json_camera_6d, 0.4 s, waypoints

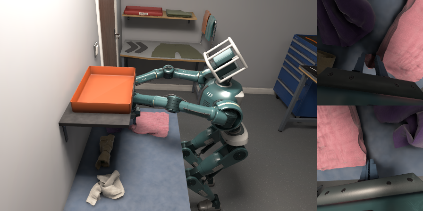R -183 30 1716, 11 91 41, -99 11 3, 2. L -183 125 1541, -7 83 55, 96 -10 27, 28. Base. Camera 1028, 6 -83 -56
{"right": {"position": [-0.183, 0.030, 1.716], "rotation": [0.017, 0.407, -0.913, -0.993, 0.110, 0.031], "gripper": 0.002}, "left": {"position": [-0.183, 0.125, 1.541], "rotation": [-0.274, -0.542, 0.794, 0.959, -0.097, 0.265], "gripper": 0.028}, "base": [0.000, 0.000, 0.000]}

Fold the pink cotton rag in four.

{"right": {"position": [-0.183, 0.030, 1.716], "rotation": [0.017, 0.407, -0.913, -0.993, 0.110, 0.031], "gripper": 0.000}, "left": {"position": [-0.180, 0.120, 1.535], "rotation": [0.028, -0.550, 0.835, 0.997, 0.075, 0.016], "gripper": 0.028}, "base": [0.000, 0.000, 0.000]}
